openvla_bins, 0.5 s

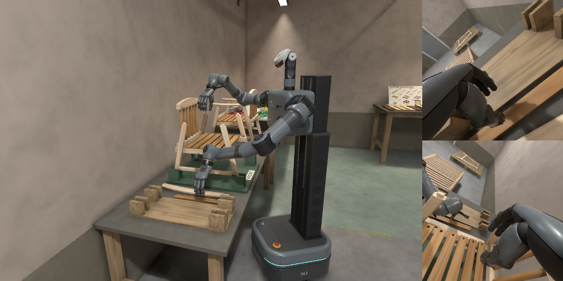R -24 -207 1621, -2 98 18, -57 13 -81, 45, tips 16 16 124, 26 78 125, 6 77 124, -15 78 121. L -57 272 1385, 3 96 27, 40 -26 88, 46, tips 16 -16 124, 26 -78 125, 6 -77 124, -15 -78 121. Base. Camera 703, -4 -96 -27

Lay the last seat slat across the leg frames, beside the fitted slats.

128 128 128 128 128 128 120 128 128 128 128 128 128 128 128 128 128 128 128 131 145 144 128 111 125 122 128 128 128 128 128 128 128 128 128 128 128 128 128 128 128
